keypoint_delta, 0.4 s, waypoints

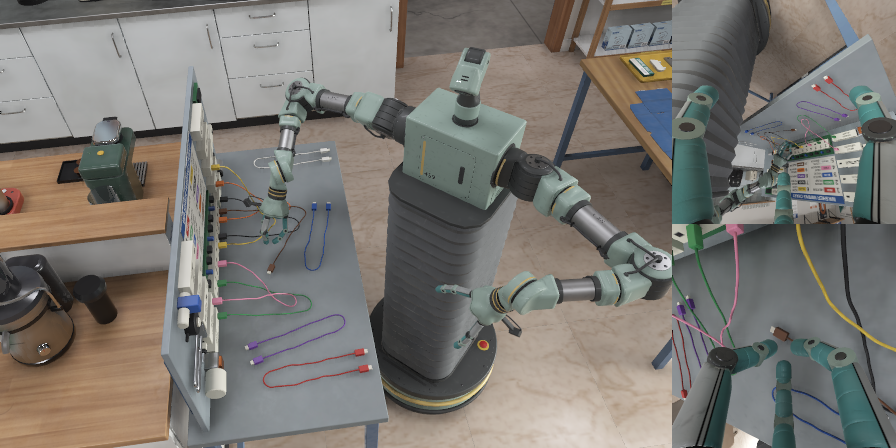R -271 1390 1192, -23 87 -43, 40 49 78, 18, tips 0 -17 146, 15 8 147, -15 9 147. L 276 1206 771, -41 85 34, -22 27 -94, 142, tips 0 82 147, 71 -41 147, -71 -41 147. Base. Camera 1491, -3 74 67, 100 4 0

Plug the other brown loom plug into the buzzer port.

R507568510507452447494469438t500500500i500500500m500500499 L500499500499500501499501501 B500500500
